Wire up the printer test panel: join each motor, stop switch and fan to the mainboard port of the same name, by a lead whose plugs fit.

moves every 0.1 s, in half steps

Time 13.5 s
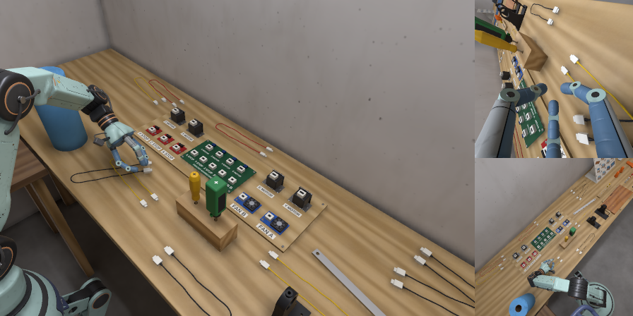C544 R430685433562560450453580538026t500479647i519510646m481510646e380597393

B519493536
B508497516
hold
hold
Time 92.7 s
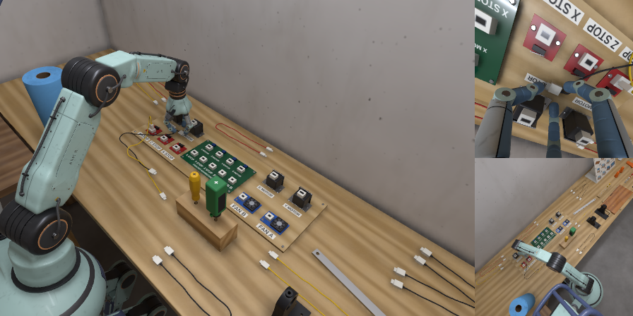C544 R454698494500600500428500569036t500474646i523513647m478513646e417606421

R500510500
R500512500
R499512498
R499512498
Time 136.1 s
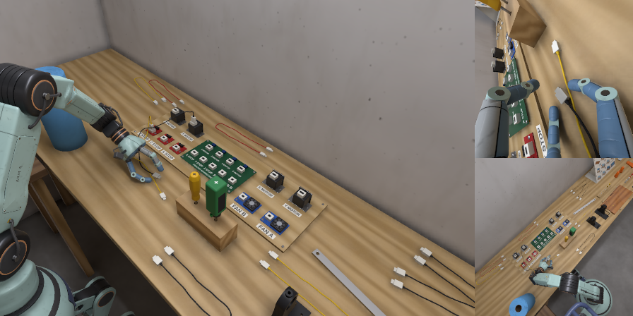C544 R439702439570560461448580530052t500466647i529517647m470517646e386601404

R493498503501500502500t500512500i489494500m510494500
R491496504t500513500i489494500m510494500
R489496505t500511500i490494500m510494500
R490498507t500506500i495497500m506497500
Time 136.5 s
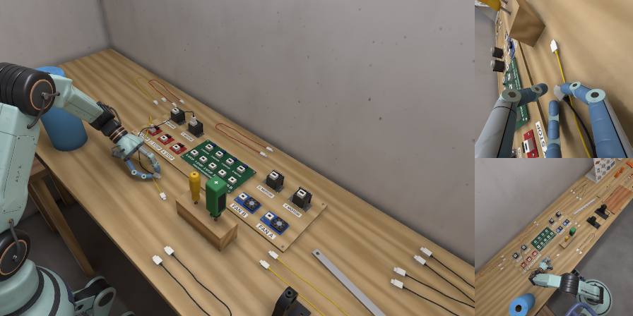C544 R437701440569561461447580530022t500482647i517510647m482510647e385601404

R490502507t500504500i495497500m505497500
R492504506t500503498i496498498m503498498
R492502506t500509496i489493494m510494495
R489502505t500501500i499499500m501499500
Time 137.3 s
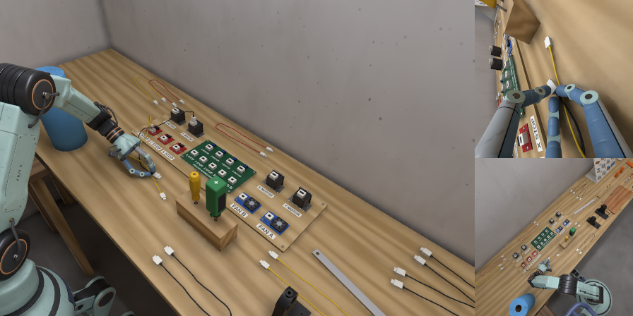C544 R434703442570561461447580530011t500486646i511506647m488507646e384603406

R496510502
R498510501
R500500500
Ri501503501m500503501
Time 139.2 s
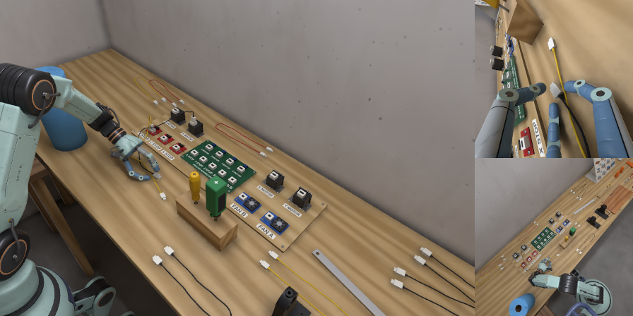C544 R436703441570560461447580529036t500477647i524513647m476514646e385602405

R515504491i498502501
Ri498502501m502501501
R505502497i498502501
Ri498502500m502501500
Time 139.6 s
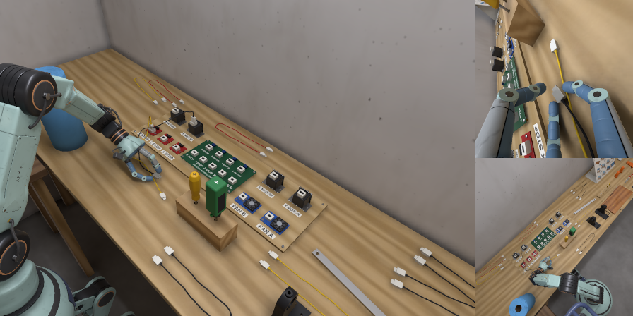C544 R438703440570560461447580529032t500477647i522512648m479512648e386602404

Ri498502500
hold
R502506499i498502500
R502508499m501501500
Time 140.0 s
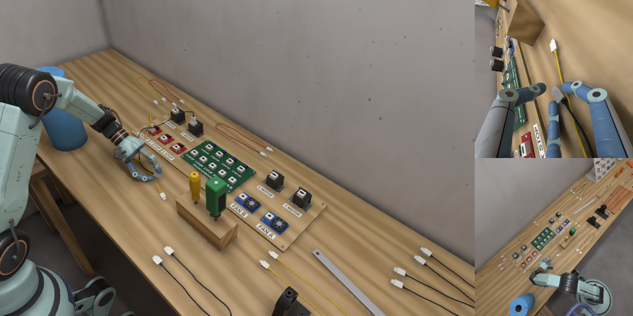C544 R438703440570560461447580529030t500477647i520511647m479511647e386602405

R500500500m501502500
hold
Ri499503500m501502500
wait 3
Rt500505500i495498500m505498500
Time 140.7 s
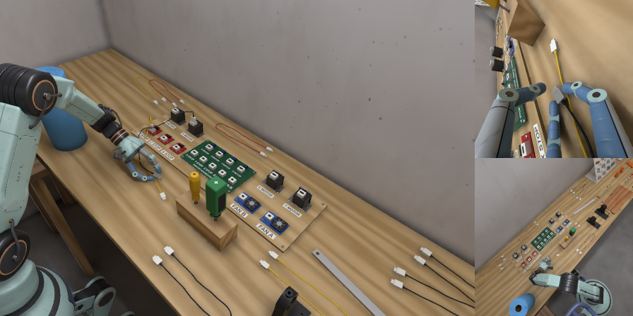C544 R438703440570560461447580529030t500477647i519512647m480512647e386602404

R500504500i495497500m505497500
Rt500505500m505497500
R502504499t500505500i495497500m500499500
R502504499t500505500i494497499
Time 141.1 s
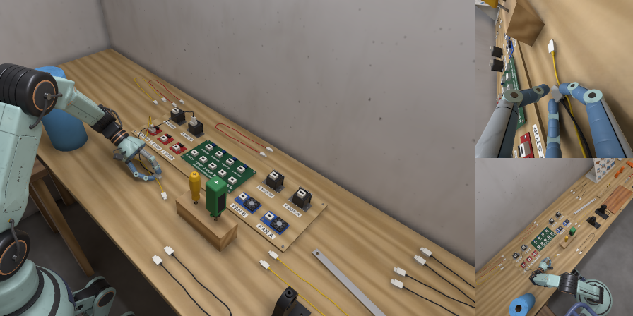C544 R438703439570560461447580529019t500484647i516508647m483508647e386602405

R500504500t500505500i494497499
R501506502t500505500i498500499
Rt500505500m501502500
R503506501t500505500
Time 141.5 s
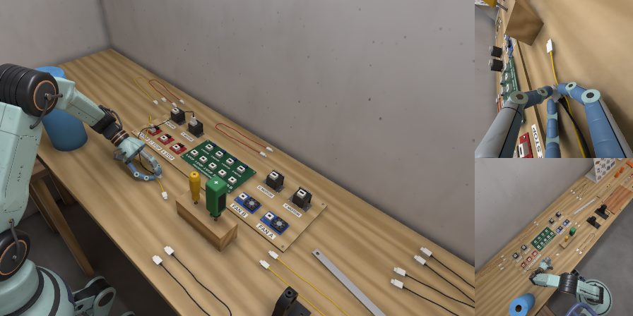C544 R438704440570560461448580529013t500490647i515506647m483506646e386603405

R502506499t500505500
R500508500t500505500
R502508499t500505500
Rt500501499i498503500m502504500
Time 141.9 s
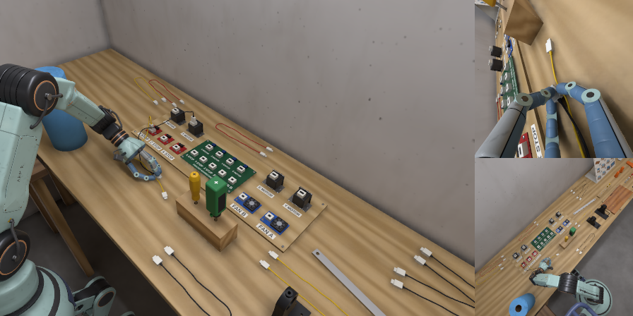C544 R438704440570560461448580529010t500494648i515504646m483505646e386603405

Rt500508496i489498496m510499497
Rt500514491i481493490m518494491
Rt500518489i476491486m523491487
hold
Rm522492488
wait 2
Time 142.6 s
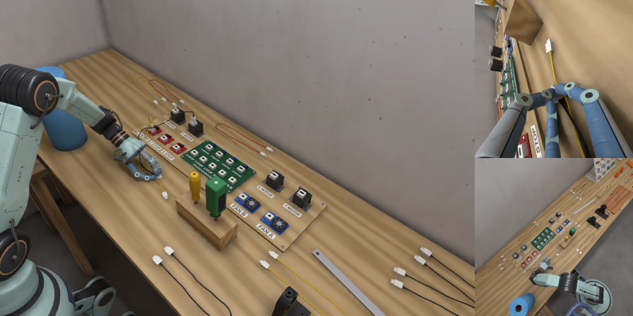C544 R438704440570560461448580528006t500496646i513503646m484504645e386603406

R500500500
R500494500
R500486500
R500480500
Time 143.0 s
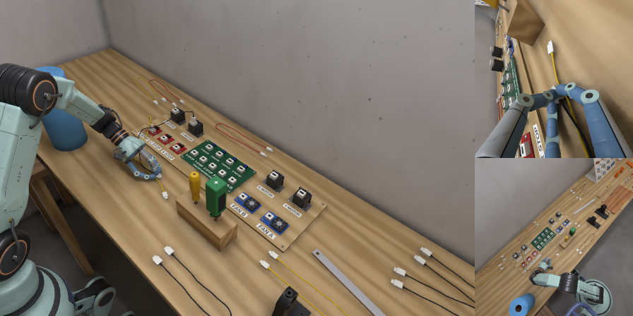C544 R438702440570560461447580528004t500499644i513505646m484505646e386602405

R500486500
R500494500
hold
R500500500
R499498498
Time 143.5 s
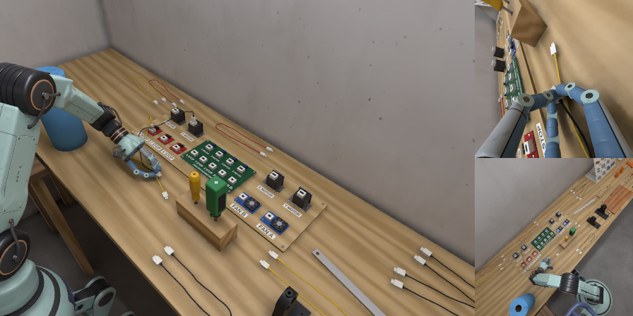C544 R438701440570560461447580529004t500500644i513505646m484505646e386601404

R495478498505502502500
R483460497512502503500
R448458493521500508500
R414464491526498512500
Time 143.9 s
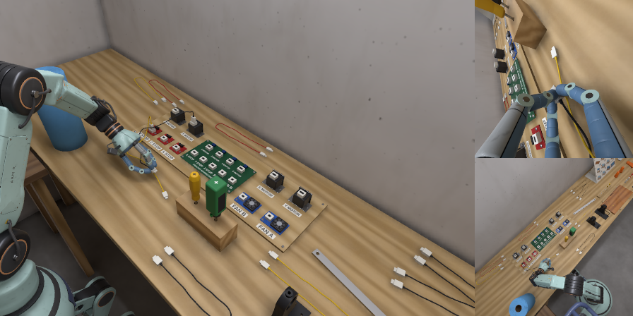C544 R433695439568565466445576536004t500500644i513505646m484505646e383595396

R397470493528496518500
R395476496529496520500
R393474501532498521500
R395472507532498521500
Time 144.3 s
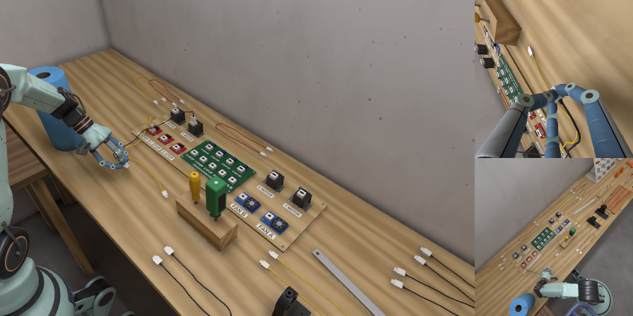C544 R410689438560579484435559549004t500500644i513505646m484505646e377586380

R399470511531498523500
R408468512529498524500
R435460517531504523500
R468454521531512519500
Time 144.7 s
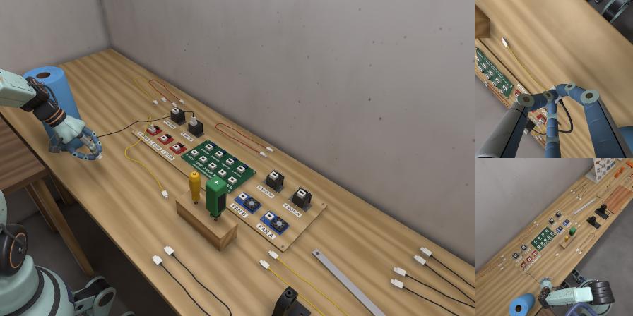C544 R391682441546589503428536559004t500500644i513505646m484505646e377582366

R506454522527520516500
R532460521524526513500
R548464518523530511500
R551464516522530510500
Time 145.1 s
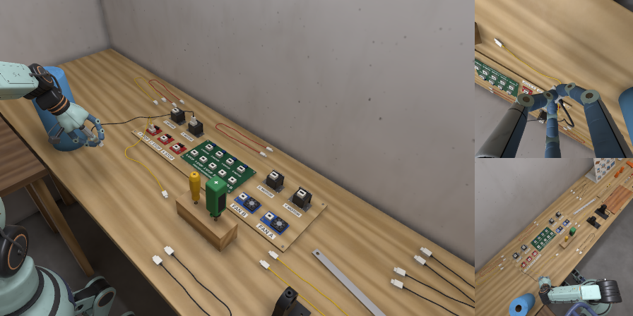C544 R396673446539591513438515577004t500500644i513505646m484505646e377581358

R551464516522530510500
R551464516523530507500
R554468517523530507500
R557470518521530508500
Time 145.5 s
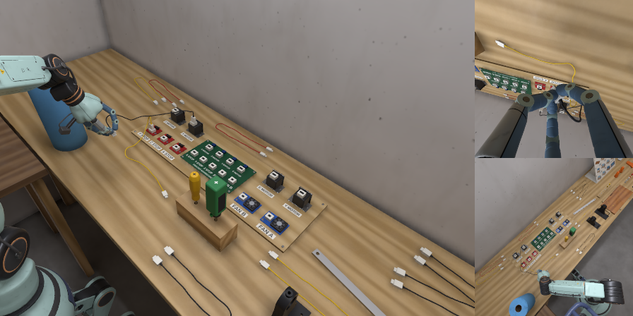C544 R407666450536591520456498590004t500500644i513505646m484505646e377580355

R562474520520530506500
R567482520519532507500
R571496520517532508500
R576506522517534508500
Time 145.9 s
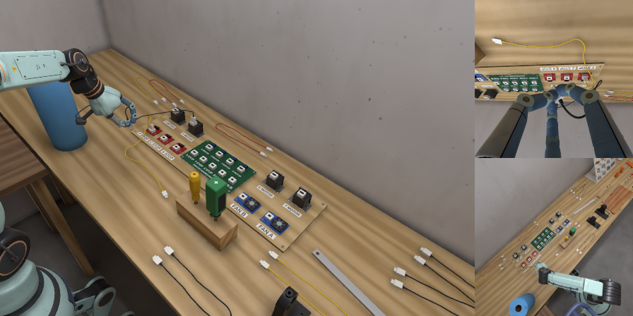C544 R421662454536590524479483596004t500500644i513505646m484505646e377581359

R581516522515534508500
R581522522513534509500
R580526520515534508500
R583526521517532508500
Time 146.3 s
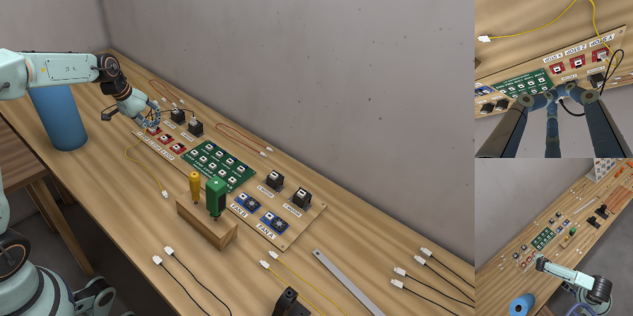C544 R439666459535591524506472596004t500500644i513505646m484505646e381583369

R585526522518532509500
R585528522519532509500
R585528522519532507500
R588528523520532506500
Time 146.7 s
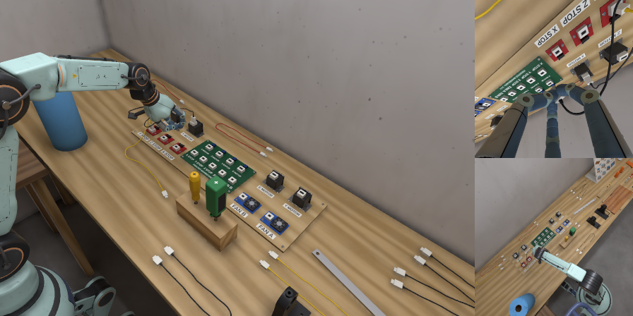C544 R457672464535590528531461587004t500500644i513505646m484505646e389588378

R590530522520532506500
R587536521520530506500
R578552521519528507500
R566568518515526508500
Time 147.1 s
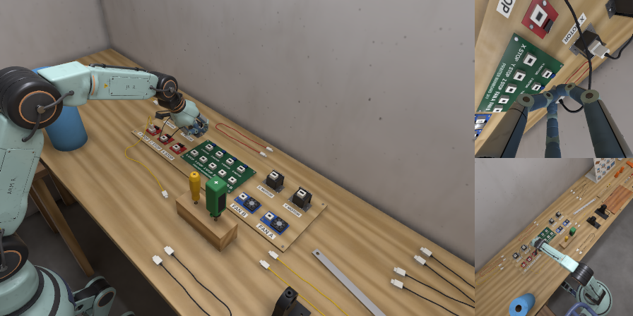C544 R476681469536587532552452571004t500500644i513505646m484505646e400596387

R538566511510516507500
R515552504
R500528500
R497512499
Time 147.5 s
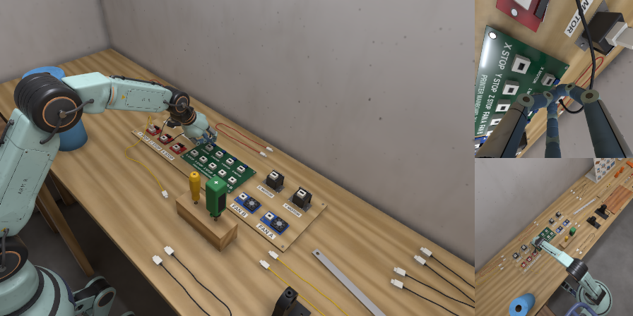C544 R481692471536587533558451565004t500500644i513505646m484505646e405601391

hold
hold
hold
R498506501
R498512501
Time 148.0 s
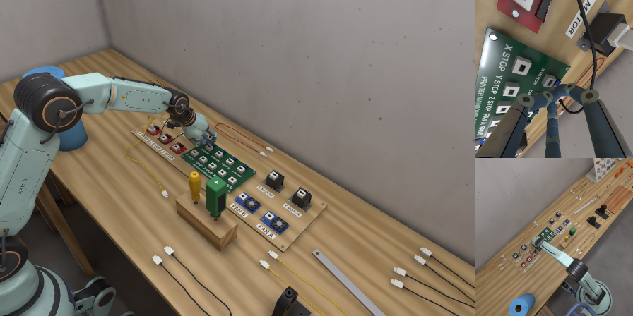C544 R481693471536587533558451565004t500500644i513505646m484505646e405601392

R497514499
R497512499
R497508499
R500506500
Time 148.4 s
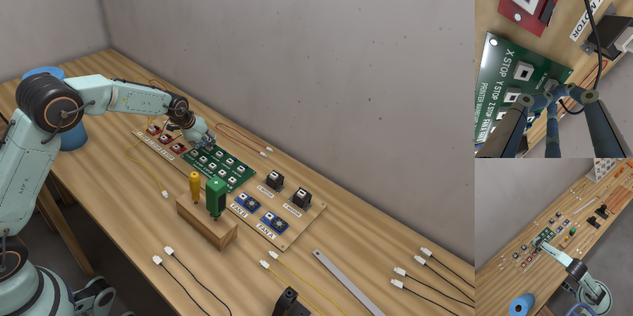C544 R480695471536587533558451565004t500500644i513505646m484505646e406602392

R500506500t500511493
R500506500
R500506500
R500508500
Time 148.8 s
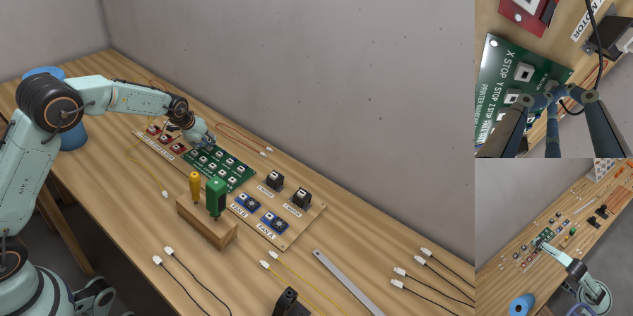C544 R480696471537587533558451565004t500500644i513506646m484505646e406602392

hold
hold
hold
R501508502495500504500i478488485m523491486
R503510503491500509500
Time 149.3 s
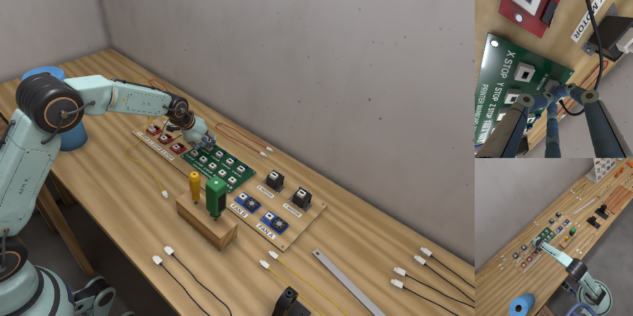C544 R480696471536588533558452565005t500501643i513506646m484505646e406602392

R502512504495500504500
R497516499509502491500
R497514499
R502508504493500508500
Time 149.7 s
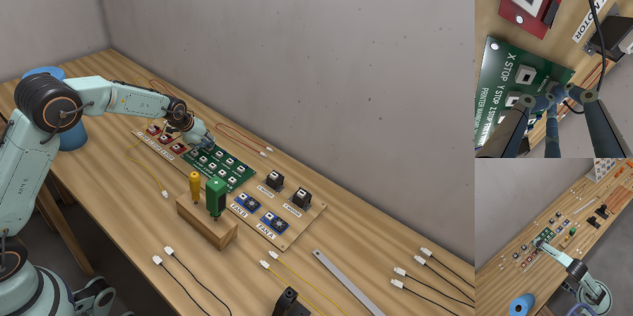C544 R480697470538586534558449564006t500507640i513501645m486503644e405601392

R504506505491498509500i478493487m520494488
R500508500506500493500i486498493m514496493
R496510495510500489500t500498502
R500496500497500503500t500497504i484496492m515495492
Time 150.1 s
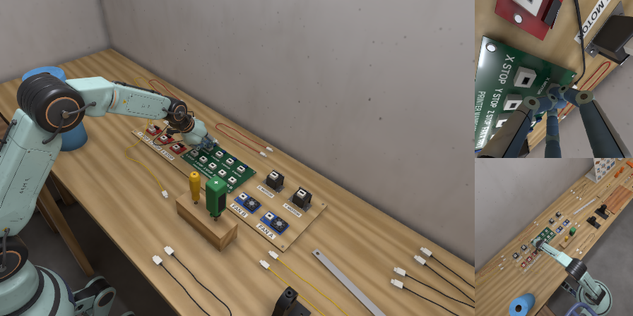C544 R480699471539586535557448564001t500514634i505497642m493500642e406602392

Ri483496491m516494491
Rt500497503i483496490
Ri483496489m517494490
Ri482496488m517494489
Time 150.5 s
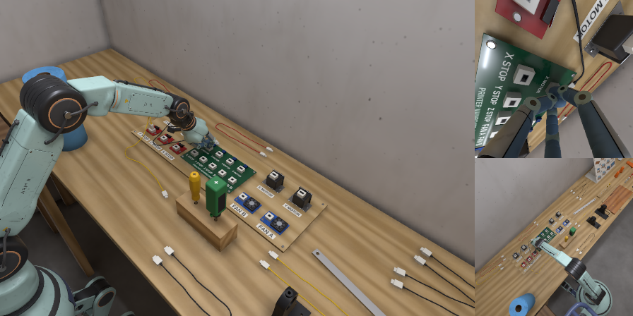C544 R481698471536588532559452565001t500513636i505497643m494500643e407603393

Rt500494504i487498492m512497492
Rt500489508i494502498m505501498
Rt500486510i500505501m499504501
hold
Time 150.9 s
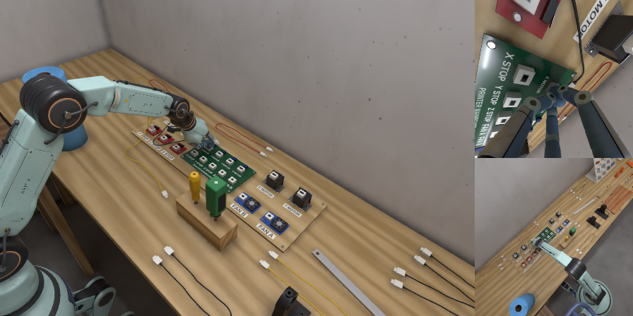C544 R481698471536588532559452565002t500512636i506497644m492500644e407603393

hold
R500486500m502503500
R500470500i497504500
R500452500
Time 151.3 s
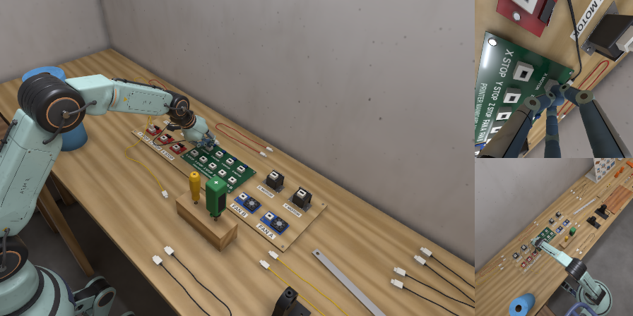C544 R481695471536588532559452565003t500510638i508498645m490501645e406602392

R500444500
R500452500i495504499m504503499
R500468500
R500482500
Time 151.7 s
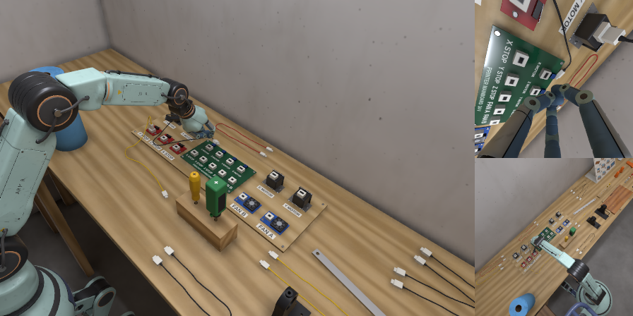C544 R481685471536588532559452565003t500510639i509498645m490501645e404599390

hold
hold
hold
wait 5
B502498500
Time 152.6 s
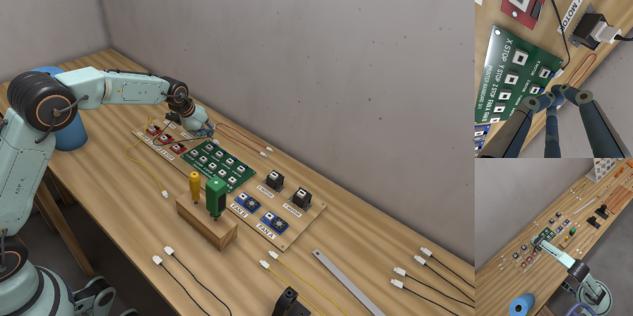C544 R481684471536588532559452565003t500510639i508498645m490500645e404599390

B506494500
B513488500
B520481500
B525475500
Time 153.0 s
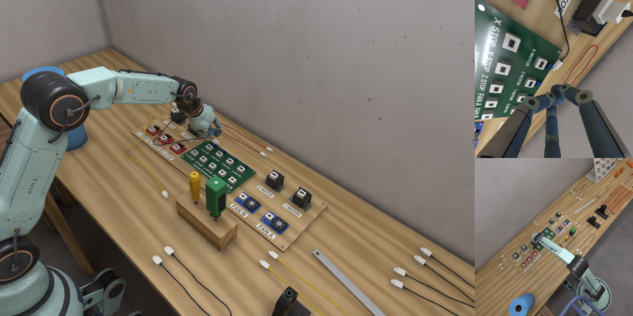C544 R489684471536588532559452565002t500510639i508498645m490500645e410599390

B529471500
B533468500
B536466500
B536465500
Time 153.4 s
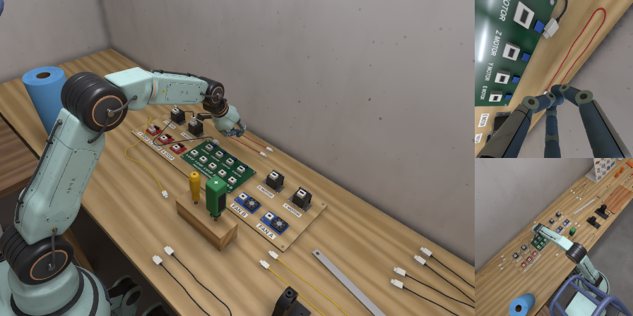C544 R510684472536588532559452565002t500510639i508498645m490500645e430599391

B535466500
B532468500
B529472500
B525476500
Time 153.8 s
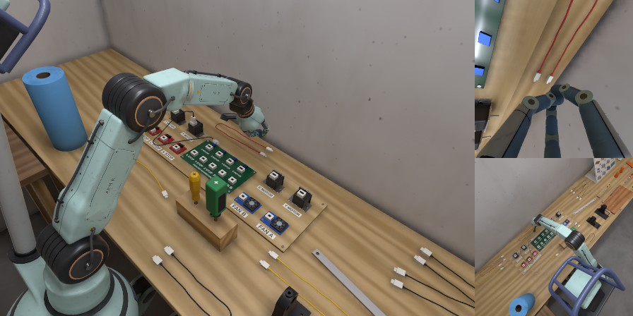C544 R529684473536588532559452565002t500510639i508498645m490500645e450599391

B519481500
B513487500
B506494499
hold
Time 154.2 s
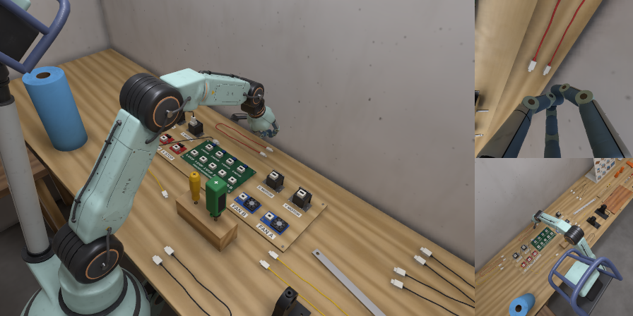C544 R536684473536588532559452565002t500510639i508498645m490500645e459599392

hold
hold
hold
R480502505499502503500i496502499m503502500
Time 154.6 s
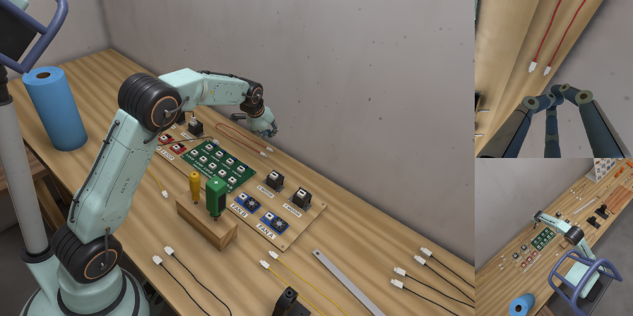C544 R535684473536588532559453565002t500510639i508498645m490500645e458599392

R457502511497504508500t500486507i499503500m500504500
R440502517493508519500t500477507i507508501m494507501
R429504522490510527500t500469507i512514501m488511501
R424506522487512528500t500470506i512515501m489510501
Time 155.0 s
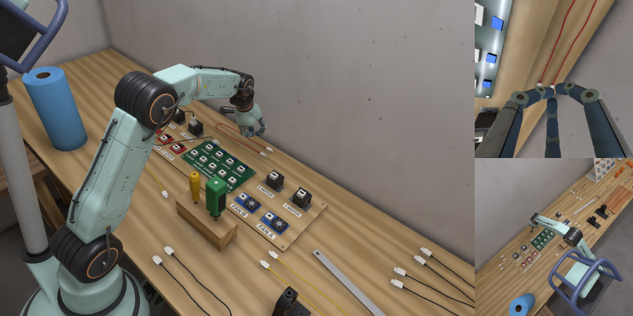C544 R521685476524594524569466563017t500486646i516506646m483507646e456599394

R422504523485512529500t500482502i508510501m492508501
R422504523483512530500
R422506523482512528500
R422508523481512526500m500501500
